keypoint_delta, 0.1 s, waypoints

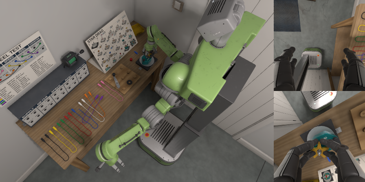R 150 1213 965, 0 100 0, -90 0 -44, 1, tips 19 -9 145, 18 8 144, -18 17 146, -18 -18 146. L -94 1119 165, 0 100 1, -79 -1 62, 126, tips 18 74 147, 18 -74 147, -18 -74 147, -18 74 147. Base. Camera 1309, 4 88 47, 100 -4 0

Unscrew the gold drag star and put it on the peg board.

R506499509485500507517501493t500508496i500487494m500480492r500520492 L500500502502501499500498496 B501500500
